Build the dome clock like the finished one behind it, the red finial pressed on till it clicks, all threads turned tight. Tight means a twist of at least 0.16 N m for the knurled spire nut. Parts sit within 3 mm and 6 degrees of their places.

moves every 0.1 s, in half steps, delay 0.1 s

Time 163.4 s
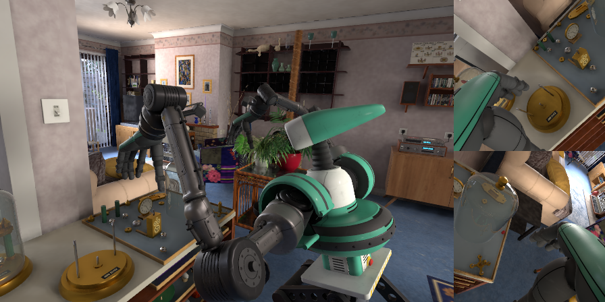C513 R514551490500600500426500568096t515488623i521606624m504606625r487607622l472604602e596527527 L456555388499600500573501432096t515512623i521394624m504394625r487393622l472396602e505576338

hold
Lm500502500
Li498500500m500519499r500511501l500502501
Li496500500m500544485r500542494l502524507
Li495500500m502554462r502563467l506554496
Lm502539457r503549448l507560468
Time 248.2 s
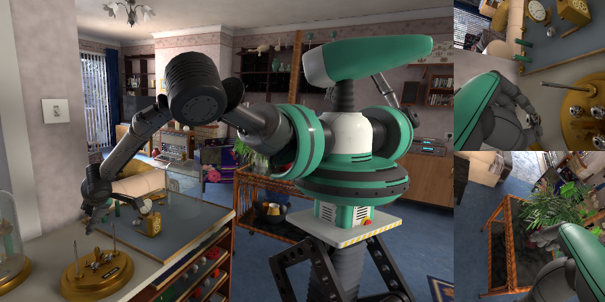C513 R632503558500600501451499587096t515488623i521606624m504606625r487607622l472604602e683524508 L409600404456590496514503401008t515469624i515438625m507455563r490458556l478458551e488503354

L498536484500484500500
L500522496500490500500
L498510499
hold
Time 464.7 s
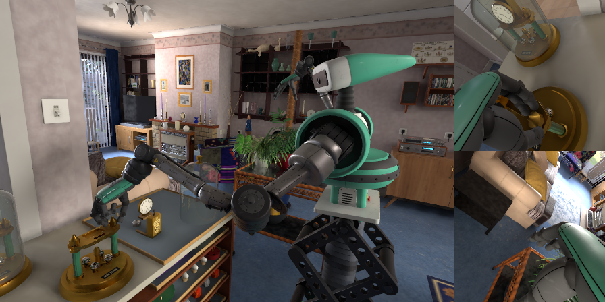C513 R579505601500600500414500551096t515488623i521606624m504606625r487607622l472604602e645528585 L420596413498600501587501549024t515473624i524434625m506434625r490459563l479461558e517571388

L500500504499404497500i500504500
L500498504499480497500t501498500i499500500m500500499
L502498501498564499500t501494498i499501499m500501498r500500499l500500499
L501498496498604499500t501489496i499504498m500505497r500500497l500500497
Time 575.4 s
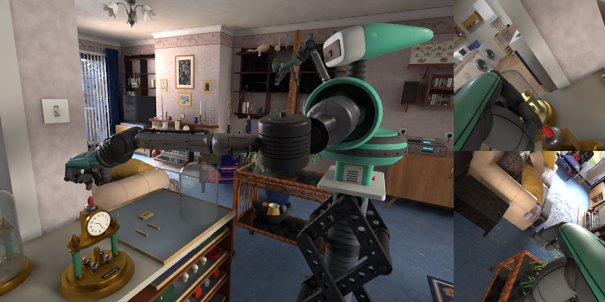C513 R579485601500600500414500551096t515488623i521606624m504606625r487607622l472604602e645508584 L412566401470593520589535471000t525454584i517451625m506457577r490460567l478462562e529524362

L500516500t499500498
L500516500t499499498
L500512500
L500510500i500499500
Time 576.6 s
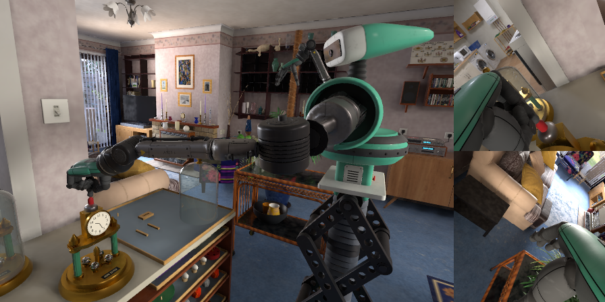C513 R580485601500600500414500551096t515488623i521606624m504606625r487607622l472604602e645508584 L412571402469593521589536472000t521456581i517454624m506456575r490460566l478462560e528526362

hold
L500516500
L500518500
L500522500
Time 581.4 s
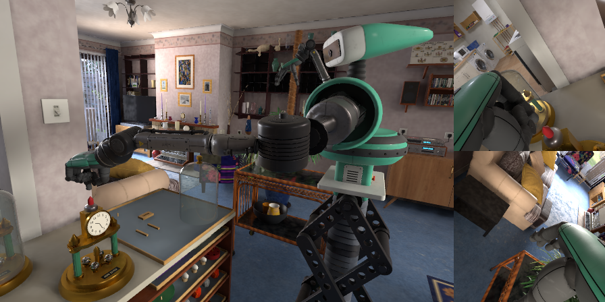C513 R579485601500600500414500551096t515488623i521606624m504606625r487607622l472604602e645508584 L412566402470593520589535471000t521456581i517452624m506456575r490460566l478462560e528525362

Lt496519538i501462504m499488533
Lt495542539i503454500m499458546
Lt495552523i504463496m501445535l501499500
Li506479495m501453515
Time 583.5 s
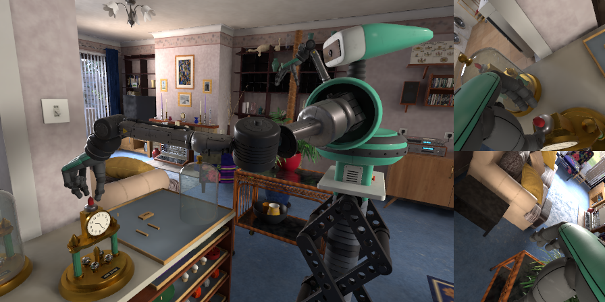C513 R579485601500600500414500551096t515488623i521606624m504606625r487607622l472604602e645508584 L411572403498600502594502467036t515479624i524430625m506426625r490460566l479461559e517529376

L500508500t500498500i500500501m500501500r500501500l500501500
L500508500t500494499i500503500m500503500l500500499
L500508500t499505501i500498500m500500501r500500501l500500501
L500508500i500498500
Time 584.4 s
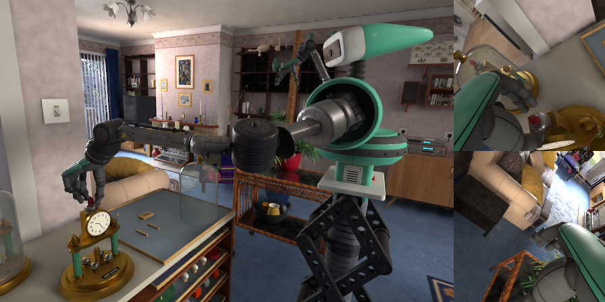C513 R579485601500600500414500551096t515488623i521606624m504606625r487607622l472604602e645508584 L411575402499600501594501467033t515477624i524429625m506429625r490460566l478461560e517530377

Lt500495500i500505500m500505500
Lt501496499i500502499m500502499r500500499l500500499
Lt501487497i499506499m500506498r500500497l501500498
Lt500498500i500502500m500501500r500500499l501500500
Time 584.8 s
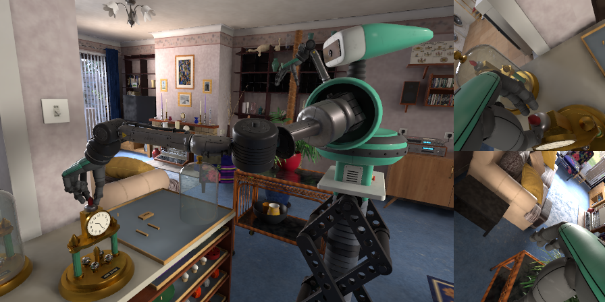C513 R579485601500600500414500551096t515488623i521606624m504606625r487607622l472604602e645508584 L411575402499600501594501467023t515472624i524434625m506434625r490460566l478461560e517530377

Lt501491498i500505499m500505499r500500499l500500499
Lt499506501i501498500m500498501r500500502l500500501
L500500500t499506501i500498501
Li500497501r500500501
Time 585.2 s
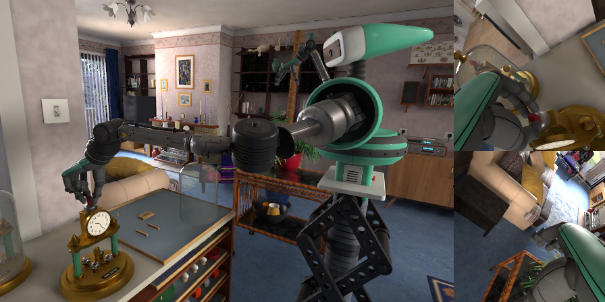C513 R579485601500600500414500551096t515488623i521606624m504606625r487607622l472604602e645508584 L411575402499600501594501467012t516465623i524438624m506438624r490460565l479461559e517530377

Lt500502501
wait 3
L500498500t500496500i500502500m500502500
Lt500494500i500505500m500504500
Lt500494500m500504500
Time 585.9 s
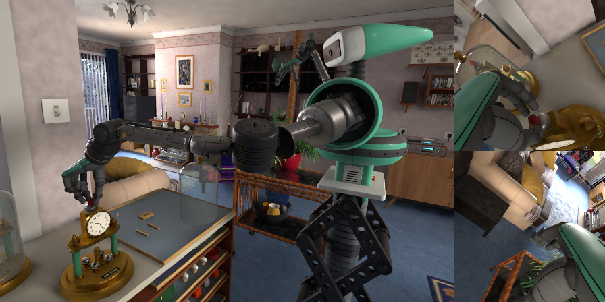C513 R579485601500600500414500551096t515488623i521606624m504606625r487607622l472604602e645508584 L411575402499600501594501467020t515470625i524436625m506436625r490460566l479461559e517530377

Lt500495500i500505500m500504500
Lt500495500i500505500m500504500
Lt500499500i500505500m500505500
Li500500499m500505500
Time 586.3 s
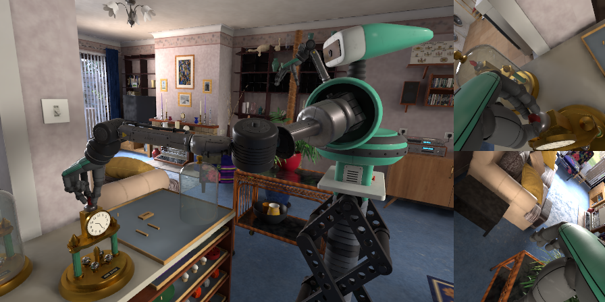C513 R579485601500600500414500551096t515488623i521606624m504606625r487607622l472604602e645508584 L411575402499600501594501467008t515465625i524442626m506441625r490460566l479461559e517530377

Lt501493498i499502499m500501499
Lt501488496i499503499m500501498r500499498l500500498
Lr500500497l501500497
Li499505498m500503498r500500497
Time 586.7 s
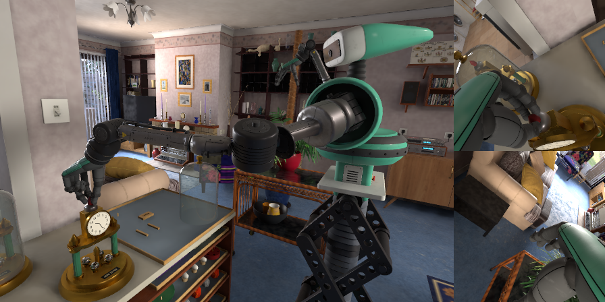C513 R579485601500600500414500551096t515488623i521606624m504606625r487607622l472604602e645508584 L411575402499600501594501467007t515464625i524442626m506442625r490460566l479461559e517530377

Lt501492498r500500497l501499497
Lm500504498r500500497
L500498500r500500497l500500498
L500496500t501491497m500504499r500500497l500500498
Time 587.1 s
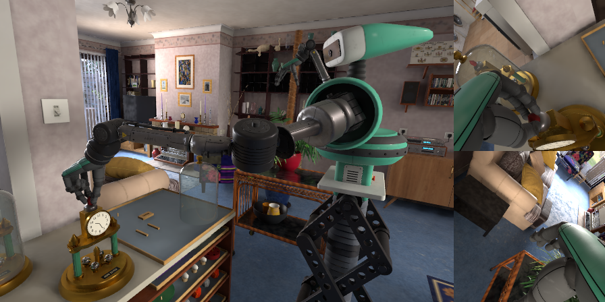C513 R579485601500600500414500551096t515488623i521606624m504606625r487607622l472604602e645508584 L411575402499600501594501467006t515463625i524442625m506442625r490460561l479460555e517530377

Ll500500498
L500496500t501490497r500499497l500499498
Ll500499498
hold
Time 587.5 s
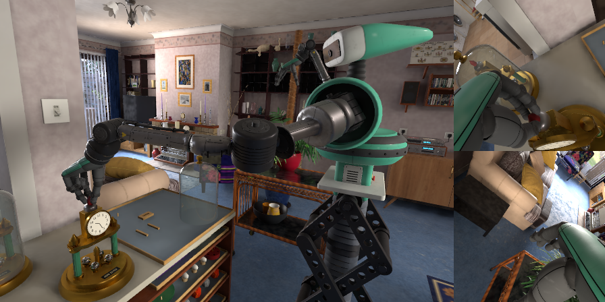C513 R579485601500600500414500551096t515488623i521606624m504606625r487607622l472604602e645508584 L411575402499600501594501467006t515463624i524442625m506442625r491459558l479460552e516530377

L500496500t501489496i499506498m500505497r499499499l500499499
Li499507498
Lr499499499
Lr500498499
hold
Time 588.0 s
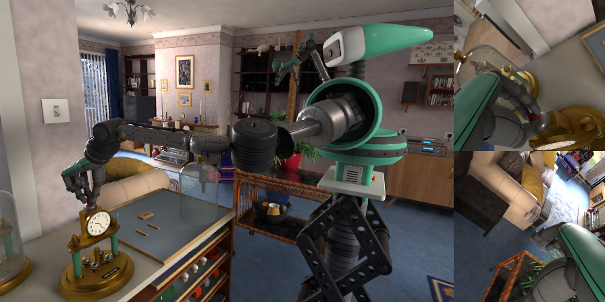C513 R579485601500600500414500551096t515488623i521606624m504606625r487607622l472604602e645508584 L411574402499600501594501467006t515463624i524443625m506442625r490458556l478458551e516530378

hold
hold
L502500501
L502502501
Lt501491498i499504499m500504499
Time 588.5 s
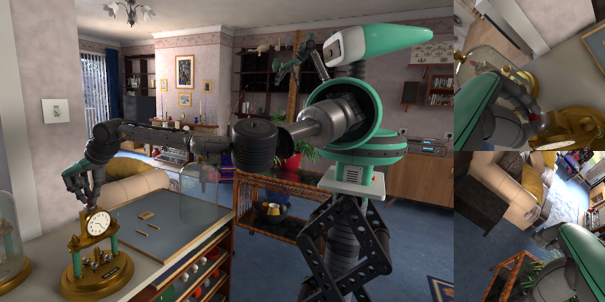C513 R579485601500600500414500551096t515488623i521606624m504606625r487607622l472604602e645508584 L411575402499600501594501467006t515463624i524443625m506442625r490457556l478458551e516530378

L501500498498502499500t500497500i500501500m500501500
Lt500501500i500499500m500499500
L500502500500500500500i500499500
Lt500502499i500498499m500498499
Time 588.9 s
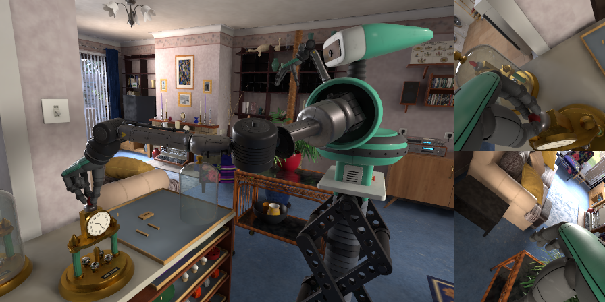C513 R579485601500600500414500551096t515488623i521606624m504606625r487607622l472604602e645508584 L411575402500600501594501466008t515464625i524442626m507441625r490457556l478458551e516530378

L500500500t500502500i500497500m500497500
Lt500506500i500494500m500494500r500501501l500501501
Lt500507500i500493500m500494501r500501502
Lr500502506l501502505
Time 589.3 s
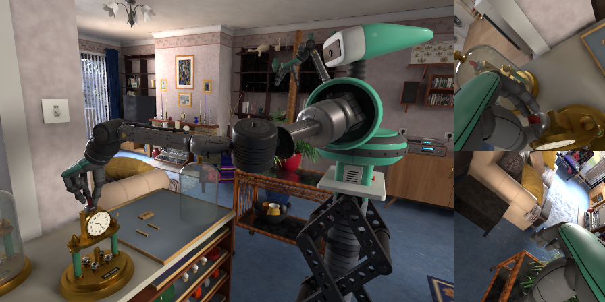C513 R579485601500600500414500551096t515488623i521606624m504606625r487607622l472604602e645508584 L411575402499600501594501466017t515469625i524437625m507436625r490457556l478459551e516530378

Lr500501504l501501504
Li499500500r500501507l501502503
Lr500501505l500501504
Lr500501503l500500504
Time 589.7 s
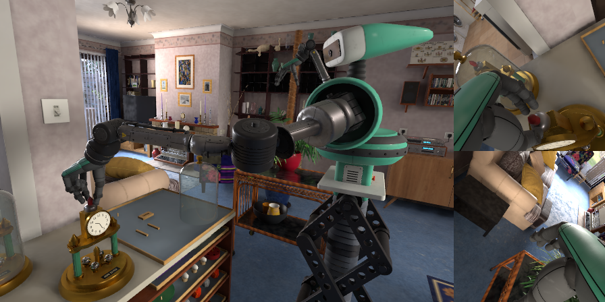C513 R579485601500600500414500551096t515488623i521606624m504606625r487607622l472604602e645508584 L411575402499600501594501466024t515473624i524434625m507433625r490459563l479461556e516530378

Lr500500502
Lr500500501
L500496500
L500482500
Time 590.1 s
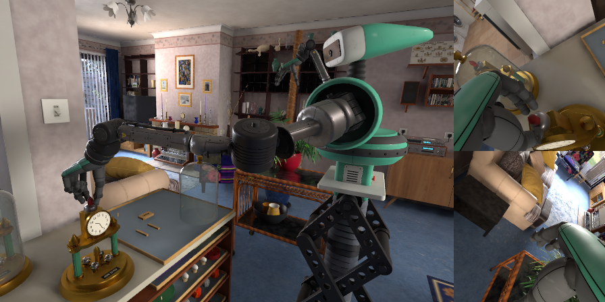C513 R579485601500600500414500551096t515488623i521606624m504606625r487607622l472604602e645508584 L411575402499600501594501466024t515473624i523434625m507433625r490460566l479461560e516530378

L503466503t500503500i500497500m500497500
L512454513t500506500i500493500m500494500
L523450530
L539462554500498500500
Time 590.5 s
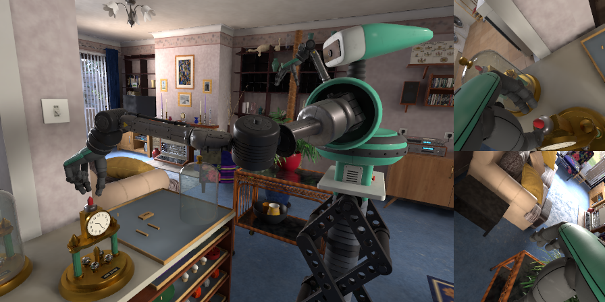C513 R579485601500600500414500551096t515488623i521606624m504606625r487607622l472604602e645508584 L413567404499600501594501466033t514477624i523429625m507429625r490460566l479461560e517528376

L556480576
L564492583500498500500
L563496585
L563496585501498498500e506494491
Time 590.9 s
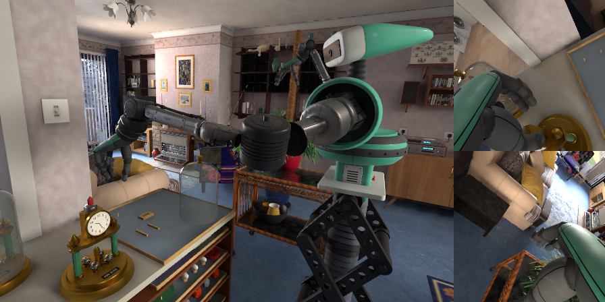C513 R579485601500600500414500551096t515488623i521606624m504606625r487607622l472604602e645508584 L425563421499600501595501468036t514479624i523427625m507428625r490460566l479461560e521526371

L563496587e501496498
L561496586501498498500
L561496586
L561494586500498500500
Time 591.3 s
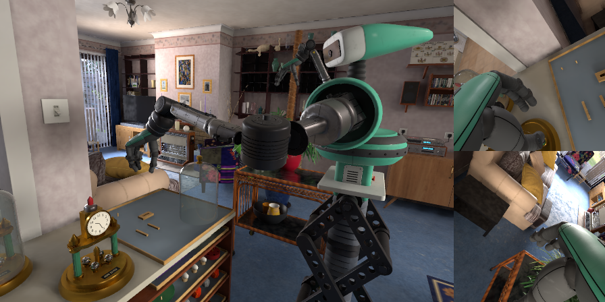C513 R579485601500600500414500551096t515488623i521606624m504606625r487607622l472604602e645508584 L438563439499600501595501469036t514479624i523427625m507428625r490460566l479461560e521526370

L560494588
L560492588501498498500
L558492587
L558492589
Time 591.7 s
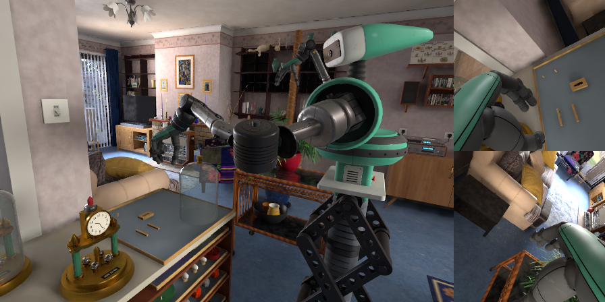C513 R579485601500600500414500551096t515488623i521606624m504606625r487607622l472604602e645508584 L452561459499600501596501471036t514479624i523427625m507428625r490460566l479461560e517530376

L558492589500498500500e473512558
L556490588
L555492586500498500500
L552494581
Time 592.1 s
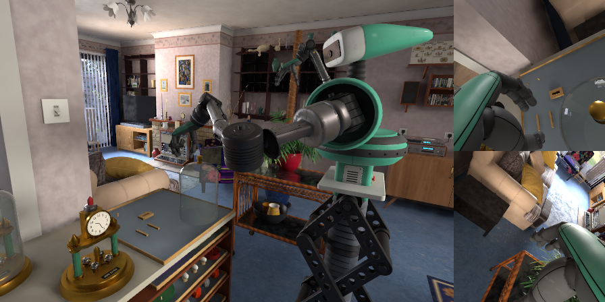C513 R579485601500600500414500551096t515488623i521606624m504606625r487607622l472604602e645508584 L464559478500600501596501472036t514479624i523427625m507428625r490460566l479461560e511533389

L546496569
L535498552500498500500
L524502537
L514504520
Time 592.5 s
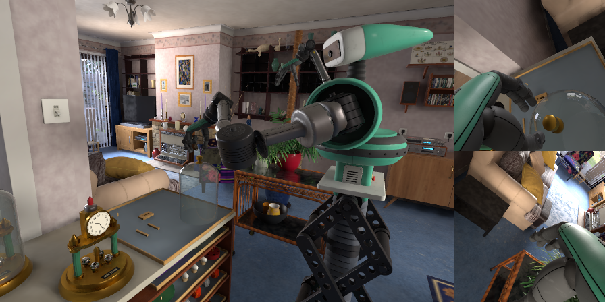C513 R579485601500600500414500551096t515488623i521606624m504606625r487607622l472604602e645508584 L473559492499600501596501473036t514479624i523427625m507428625r490460566l479461560e508536402

hold
hold
hold
L503514499
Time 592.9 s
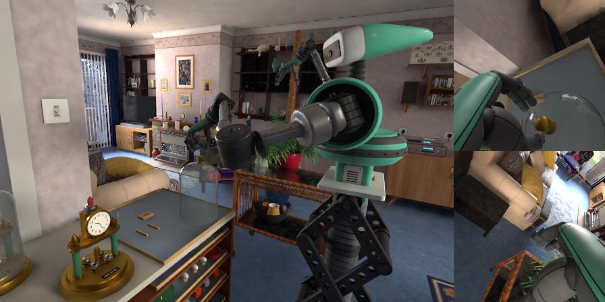C513 R579485601500600500414500551096t515488623i521606624m504606625r487607622l472604602e645508584 L474559493499600501596501473036t514479624i523427625m507428625r490460566l479461560e508536405

L505526498
L503532497
L501528498t501497500i500502500m500503500
L500522500t501494500i500504500m500505500
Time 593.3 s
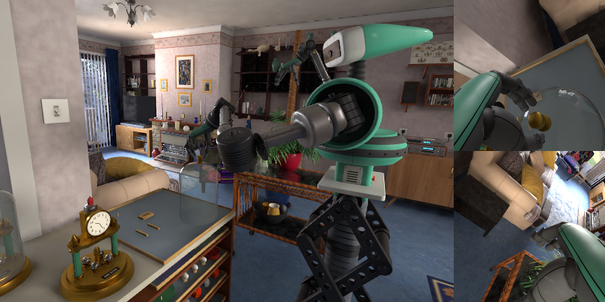C513 R579485601500600500414500551096t515488623i521606624m504606625r487607622l472604602e645508584 L474565493500600501596501473036t514478624i523427625m507428625r490460566l479461560e509538404

L500514500i500504500m500505500
Lt500496500i500504500m500505500
L500502500t500496500i500504500m500505500
Li500504500m500505500
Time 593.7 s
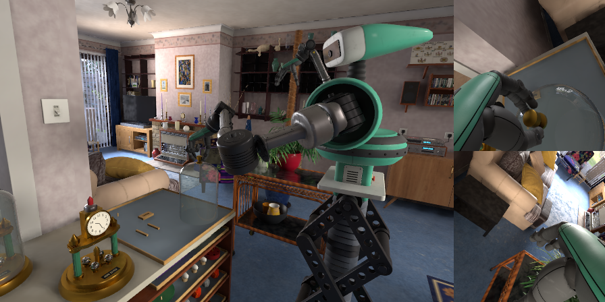C513 R579485601500600500414500551096t515488623i521606624m504606625r487607622l472604602e645508584 L474567493500600501596501473024t515472624i523432625m507434625r490460566l479461560e509540403

Lt500499500i500504500m500505500
Lt500501500i500505500m500506500
Li500505500m500500499
Li500503500
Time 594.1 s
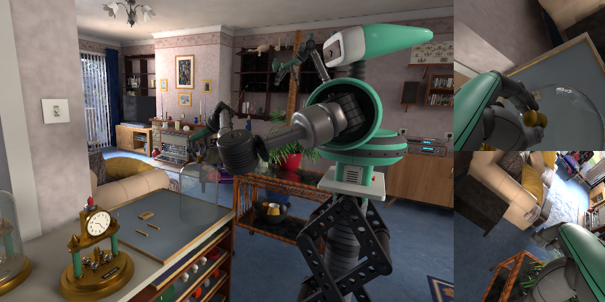C513 R579485601500600500414500551096t515488623i521606624m504606625r487607622l472604602e645508584 L474567493499600501596501473020t515472625i524437625m507439626r490460566l479461560e509540403

Lt501488497i500503498m499506497r500500499l500500499
Lt502479494i499507497m499511496r500500497l501500497
Lt501482495m499510497
Lt502481494i498508498m500511496r500500497l501499497
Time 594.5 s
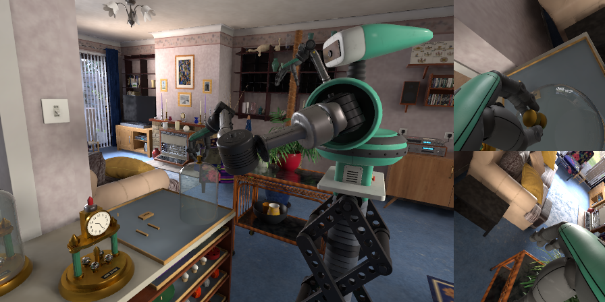C513 R579485601500600500414500551096t515488623i521606624m504606625r487607622l472604602e645508584 L474568493500600501596501473016t515470624i524438625m506439625r490460564l479461558e509540403

Lr500500497
L500498500r500500497l500500498
L500492500i499508497r500500497l500500498
L500484500
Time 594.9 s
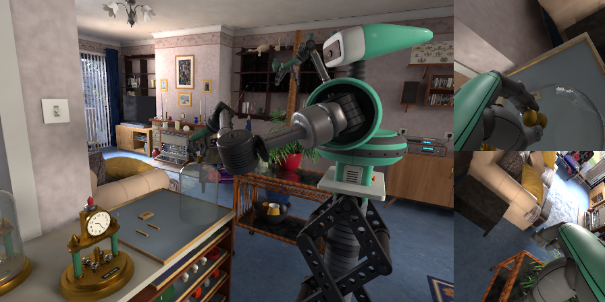C513 R579485601500600500414500551096t515488623i521606624m504606625r487607622l472604602e645508584 L474567493500600501596501473016t515470624i523438625m507439625r490460561l479460555e509540403

L500476500t502480493i499509497m499511495r500499497l500499498
L503472499t501477491i498510496m499512494l500499498
L503476499t501474490i498511496m499514494l500499498
Lt501473490i498512496r499499499
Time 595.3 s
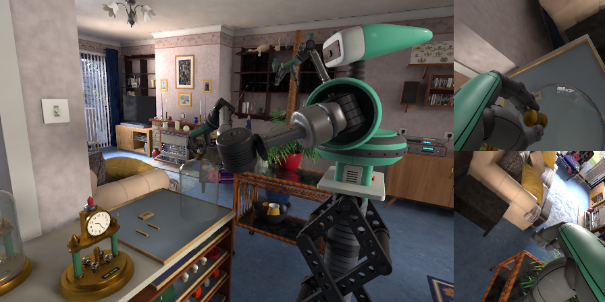C513 R579485601500600500414500551096t515488623i521606624m504606625r487607622l472604602e645508584 L474564493500600501596501473016t516469624i524439625m507440625r491459558l479459552e509539404

Lt501474490m499514493r499499499l500499499
hold
L500494500
L499486497r500498499e496488499
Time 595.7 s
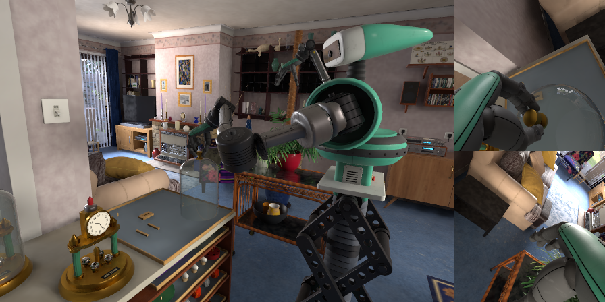C513 R579485601500600500414500551096t515488623i521606624m504606625r487607622l472604602e645508584 L474563493500600501596501473015t516469624i524439625m507440625r490458557l478458551e509538404

L498474495500498500500
L494464489500496500500
L491458484500494500500
L486452475500494500500
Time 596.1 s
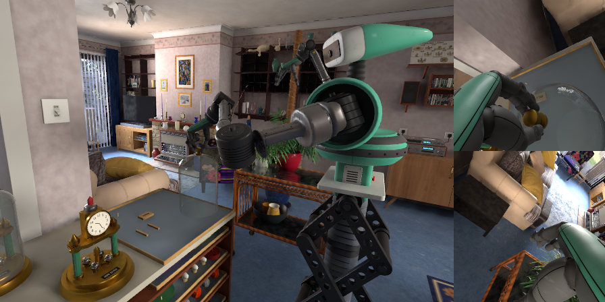C513 R579485601500600500414500551096t515488623i521606624m504606625r487607622l472604602e645508584 L473558492500600501597501475015t516469624i524439625m507440625r490457556l478458551e508536404

L480448469500492500500
L474444462500492500500
L471440454500490500500
L465438446500490500500
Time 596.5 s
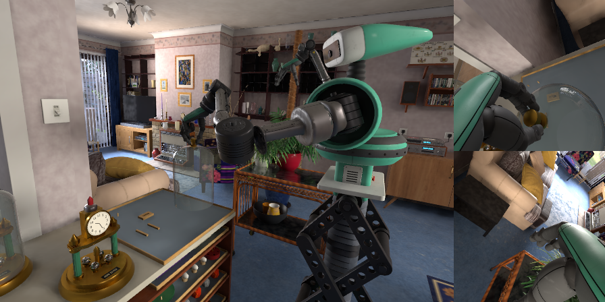C513 R579485601500600500414500551096t515488623i521606624m504606625r487607622l472604602e645508584 L468547484499600501598501481015t516469624i524439625m507440625r490457556l478458551e507532401

L462438438500488500500
L457436434500488500500
L453436428500488500500e503466471
L452438425500486500500e504468474
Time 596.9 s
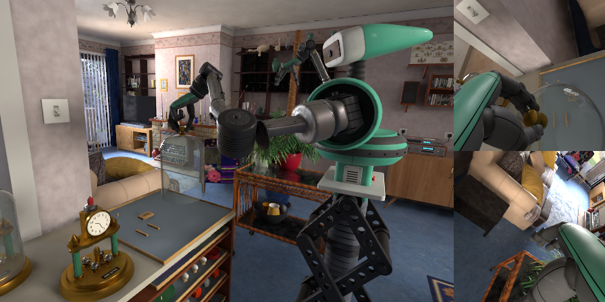C513 R579485601500600500414500551096t515488623i521606624m504606625r487607622l472604602e645508584 L459534471500600501599501489015t516469624i524439625m507440625r490457556l478458551e507526396

L452440425500486500500e505472476
L450444425497488501500e503472482
L449446422497488501500t500474490m499515493
L449448422500486500500
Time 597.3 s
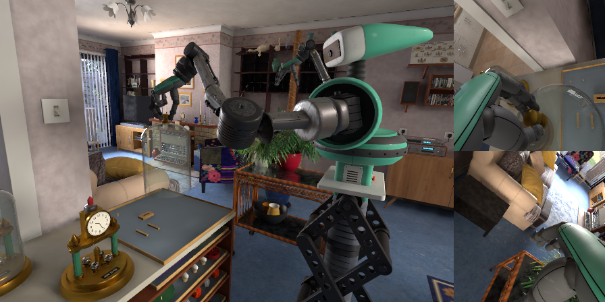C513 R579486601500600500414500551096t515488623i521606624m504606625r487607622l472604602e645508584 L448522454500600500600500499015t516469624i524439625m507440625r490457556l478458551e508520391

L449448422502486501500
L450452420499488502500
L448454419499488502500
L448458419499486502500
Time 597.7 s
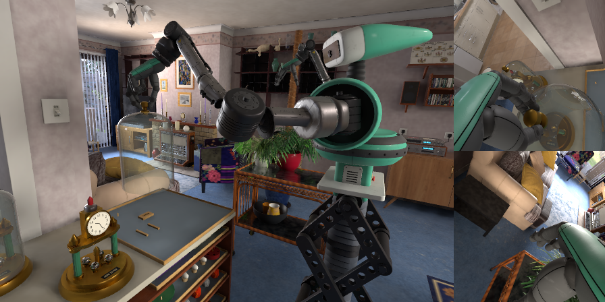C513 R579485601500600500414500551096t515488623i521606624m504606625r487607622l472604602e644508584 L437512436500600501600500509015t516469624i524439625m507440625r490457556l478458551e509515389

L449460422499486502500
L451466427499488502500
L454470431499490502500
L458476436499490502500
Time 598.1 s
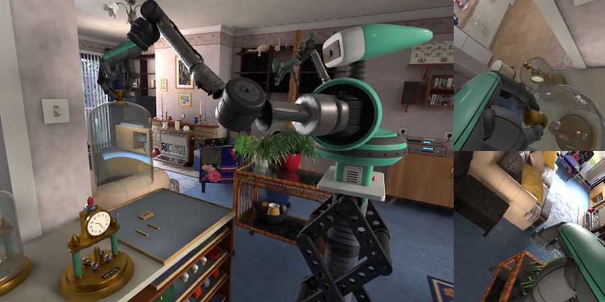C513 R579485601500600500414500551096t515488623i521606624m504606625r487607622l472604602e645508584 L425505419499600501598500518015t516469624i524439625m507440625r490457556l478458551e508509390

L462482442497492501500
L466490450497492501500
L472496457499492502500
L477502465499494502500
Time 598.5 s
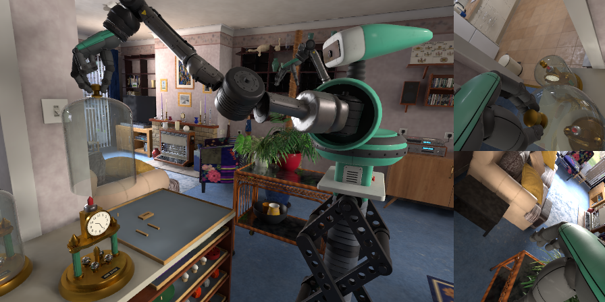C513 R579485601500600500414500551096t515488623i521606624m504606625r487607622l472604602e645508584 L417502406500600500597500525015t516469624i524439625m507440625r490457556l478458551e508504394

L482506474499496502500
L489510483
L495510492500498500500
L497504497500498500500
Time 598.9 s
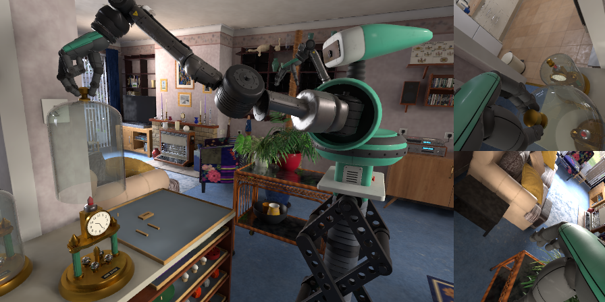C513 R579485601500600500414500551096t515488623i521606624m504606625r487607622l472604602e645508584 L414505401499600500596501527015t516469624i524439625m507440625r490457556l478458551e508502395

L500498500e504496495
hold
hold
L503508499
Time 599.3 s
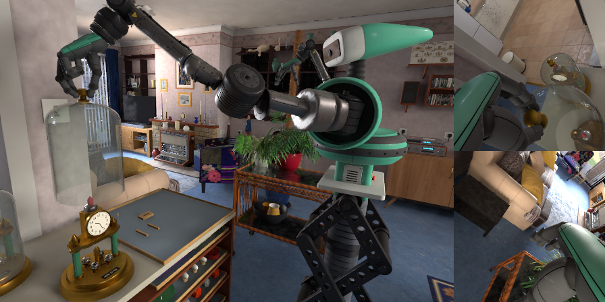C513 R579485601500600500414500551096t515488623i521606624m504606625r487607622l472604602e645508584 L413505401499600500596501528015t516469624i524439625m507440625r490457556l478458551e508502394

L503518499501500503500
L503526499t500474490i498511496m498516492
L504530500504500501500
L504538501
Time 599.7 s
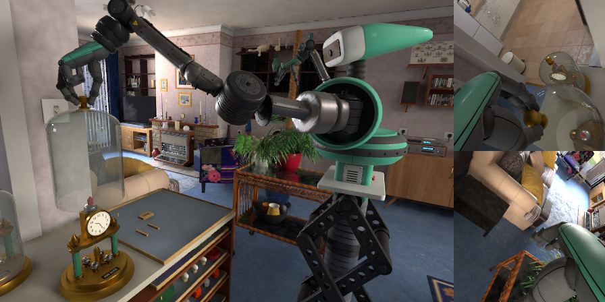C513 R579485601500600500414500551096t515488623i521606624m504606625r487607622l472604602e645508584 L413510401498600501596502528015t516469624i524439625m507440625r490457556l478458551e509506391

L502546501
L502554501
L503560499
L503568499
